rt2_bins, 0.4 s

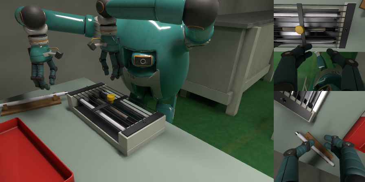R 480 -230 121, 0 0 -100, 98 22 0, 25, tips 0 -22 145, 12 21 147, -12 21 147. L 359 -28 152, 0 0 -100, -42 -91 0, 38, tips 0 28 145, 12 -27 147, -12 -27 147. Base. Camera 935 338 406, -82 -37 -44, -41 91 1

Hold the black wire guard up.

0 128 128 128 128 128 128 203 128 128 128 128 128 128 128 128 128 128 128 128 128 128 128 177 128 128 128 128 128 128 128 128 128 181 148 134
